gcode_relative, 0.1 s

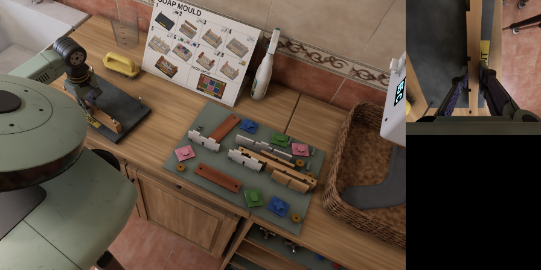R 447 293 62, 0 0 -100, -100 2 0, 20. Base. Camera 71 -371 911, 50 27 -82, 56 -82 7

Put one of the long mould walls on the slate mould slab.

G91 G1 X0.0 Y0.0 Z0.0 A0.0 B0.0 C0.0 S33.8
